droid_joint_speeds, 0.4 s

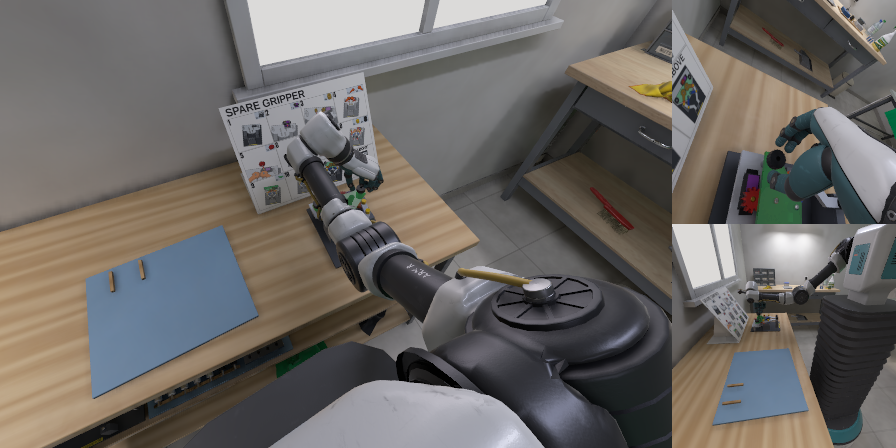R joints 40 7 55 -30 -106 104, 513 -402 893, 0 0 -100, -42 -91 0, 32, tips 16 24 124, 24 71 126, 6 71 125, -10 42 59, -21 39 53. Torso joints 400. Base. Head -31 53. Camera 61 -42 1493, 51 -31 -80, -52 -85 0

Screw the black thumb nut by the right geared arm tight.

[-0.68, 0.21, 1.11, 0.48, 0.78, -1.83, 0.67, 0.000, 0.000, 0.000, -0.001, -0.005, 0.000, 0.000, 0.000, 0.000, 0.000, 0.000, 0.006, 0.001, -0.001, 0.007, 0.000, 0.000, 0.000, 0.000, 0.00, 0.00]
